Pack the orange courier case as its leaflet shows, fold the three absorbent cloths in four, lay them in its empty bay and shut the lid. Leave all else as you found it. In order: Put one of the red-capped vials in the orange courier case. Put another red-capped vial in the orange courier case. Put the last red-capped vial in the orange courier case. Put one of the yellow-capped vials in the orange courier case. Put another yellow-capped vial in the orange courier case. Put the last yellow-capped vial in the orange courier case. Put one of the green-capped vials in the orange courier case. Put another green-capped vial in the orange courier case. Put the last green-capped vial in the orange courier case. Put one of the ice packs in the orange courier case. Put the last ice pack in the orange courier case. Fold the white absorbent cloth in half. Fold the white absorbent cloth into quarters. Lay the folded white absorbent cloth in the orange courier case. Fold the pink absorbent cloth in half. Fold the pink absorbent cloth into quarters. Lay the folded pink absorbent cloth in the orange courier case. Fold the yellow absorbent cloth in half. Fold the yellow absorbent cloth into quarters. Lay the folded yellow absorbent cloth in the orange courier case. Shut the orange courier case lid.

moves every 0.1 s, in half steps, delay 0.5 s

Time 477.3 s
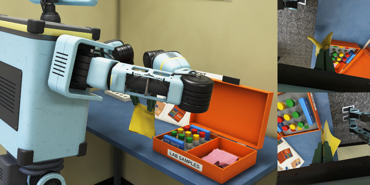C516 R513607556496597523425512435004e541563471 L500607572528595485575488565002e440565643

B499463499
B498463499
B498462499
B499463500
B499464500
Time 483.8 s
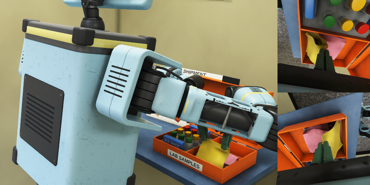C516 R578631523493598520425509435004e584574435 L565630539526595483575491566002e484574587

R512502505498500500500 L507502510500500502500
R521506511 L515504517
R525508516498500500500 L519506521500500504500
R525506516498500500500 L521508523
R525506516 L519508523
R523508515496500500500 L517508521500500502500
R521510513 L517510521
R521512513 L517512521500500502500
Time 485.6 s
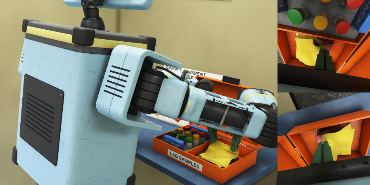C516 R591638534491598518425505434004e583577449 L577637550522596481576496565002e490576577

hold
L498502506500500502500
hold
L498500504
R504500496498500498512 L498500504502498500514
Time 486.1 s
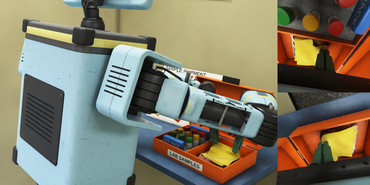C516 R593640536490598517425503434004e582578452 L579640552522596480576496565002e492576574

hold
hold
hold
hold
hold
hold
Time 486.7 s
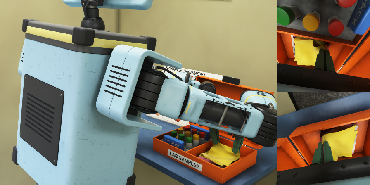C516 R593640536490598516425503435011e582578452 L579640553522596481575496566015e491577575

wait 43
L502500500
R504496504 L506496504
R508490506 L508490506
R506480504 L504480504
R500474500 L500472498
R494470496 L494468496
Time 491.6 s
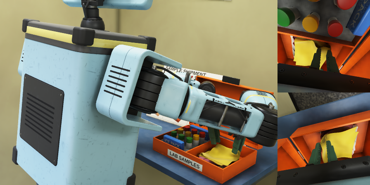C516 R593640536491598516425504434016e582578452 L579640553522596481575496566016e492576574

R490468491500500500534e507480486 L488470491500500502534
R483472485500500502500 L483474487e491484521
R477476479498500504500 L477476481498500502500
R473480474 L471480476
R473482474498500502500 L471482476498500504500
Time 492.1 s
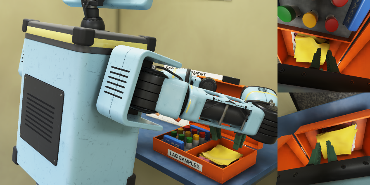C516 R594635536491598516425503434016e583575452 L580634553522596481575496566016e492574575

R475486477498500502500 L473486478
R479490481498500502500 L479488483498500502500
R489494489 L488494491
hold
hold
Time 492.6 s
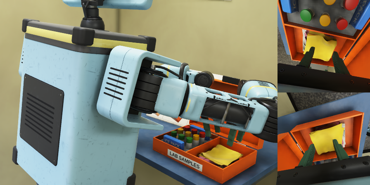C516 R588628530489598515425502434050e584572445 L573628548520596480575499566050e489571582

hold
hold
hold
R498498502
hold
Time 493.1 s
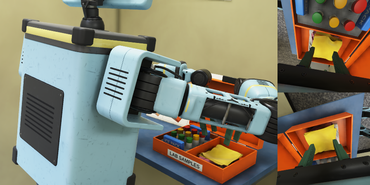C516 R585627528488598514424500434050e584572443 L570626545519596479575500566050e487571584

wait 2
R502514502500500500506 L502512500500500500506
R502526502 L504526500
R504534502 L504534500
R506536502 L506534502502500498500
R504536504502500498500 L506536502
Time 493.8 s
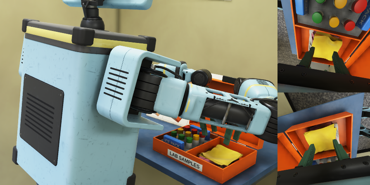C516 R585626528488598514425500434050e584572443 L570626545519596479575500566050e487571584

R502534504 L506536500
R500530502 L504530500
R502526500 L502524500
R502520500 L500520502
R500518500 L500518500
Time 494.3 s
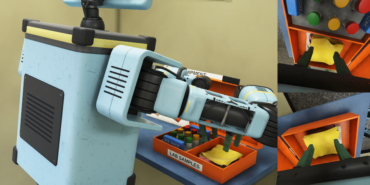C516 R586635529489598515425501434056e583576444 L571635545519596479575499566056e488576581

R500518500 L500518500
R500518500 L500518500
R500518500 L500518500
R500518500 L500518500
R500518500 L500518500
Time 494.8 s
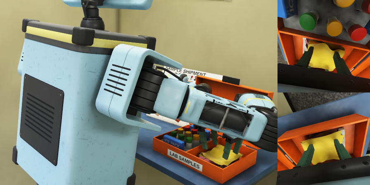C516 R586642529489598515425501434056e582579445 L572641545520596479575499566056e488579579

R500516500 L500516500e500502500
R500510500e502498502 L500510500e500498502
hold
hold
hold
